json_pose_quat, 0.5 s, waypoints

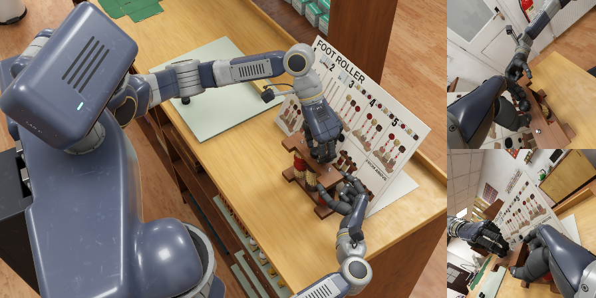R 511 1 996, -13 99 0, 99 13 0, 33, tips 15 13 124, 14 78 125, 6 45 63, -10 43 56, -22 42 51. L 514 83 1023, 0 1 -100, -5 100 1, 37, tips 15 -21 124, 24 -73 126, 6 -73 125, -10 -42 60, -22 -40 54. Base. Camera 90 -535 1972, 18 60 -78, 91 -40 -10
{"right": {"position": [0.511, 0.001, 0.996], "rotation": [0.531, -0.465, -0.533, -0.466], "gripper": 0.033, "thumb": [0.015, 0.013, 0.124], "index": [0.014, 0.078, 0.125], "middle": [0.006, 0.045, 0.063], "ring": [-0.010, 0.043, 0.056], "little": [-0.022, 0.042, 0.051]}, "left": {"position": [0.514, 0.083, 1.023], "rotation": [0.002, -0.025, 1.000, 0.007], "gripper": 0.037, "thumb": [0.015, -0.021, 0.124], "index": [0.024, -0.073, 0.126], "middle": [0.006, -0.073, 0.125], "ring": [-0.010, -0.042, 0.060], "little": [-0.022, -0.040, 0.054]}, "base": [0.000, 0.000, 0.000]}

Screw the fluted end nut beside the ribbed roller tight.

{"right": {"gripper": 0.018, "thumb": [0.015, 0.042, 0.118], "index": [0.018, 0.049, 0.118], "little": [-0.021, 0.042, 0.051]}, "left": {"position": [0.513, 0.083, 1.023], "rotation": [0.002, -0.527, 0.850, 0.004], "gripper": 0.038, "thumb": [0.015, -0.020, 0.124], "middle": [0.007, -0.073, 0.125], "ring": [-0.010, -0.041, 0.065], "little": [-0.021, -0.039, 0.060]}}
